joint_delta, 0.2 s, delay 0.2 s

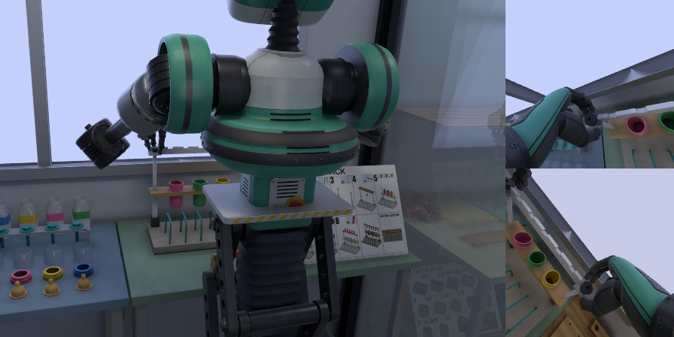R joints 52 36 -53 91 46 -67 22, 571 -128 291, 0 -1 -100, 93 36 -1, 35, tips 14 22 124, 24 72 125, 7 72 125, -10 40 63, -21 39 58. L joints 45 29 -44 93 20 -88 58, 569 171 290, -1 -1 -100, -94 -35 1, 34, tips 16 -23 124, 23 -72 126, 6 -72 125, -10 -41 63, -21 -39 57. Torso joints 440. Base. Camera -944 391 724, 89 -33 -31, -32 -94 6

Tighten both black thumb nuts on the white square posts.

R499499500499499501502471t503524495i499487498m499486496r500500501l500500500 L502498498498498497500475t499494499i501507499m500507500r500501503l501501502 B500500500
